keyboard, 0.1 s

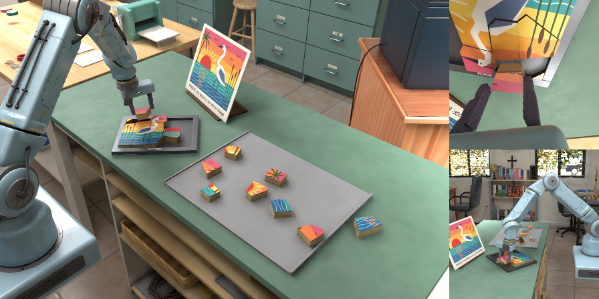R -298 692 1170, 9 100 3, -92 9 -39, 51. Base. Camera 754, 0 59 81, 100 1 0

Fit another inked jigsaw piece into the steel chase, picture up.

> f3 s1 x9
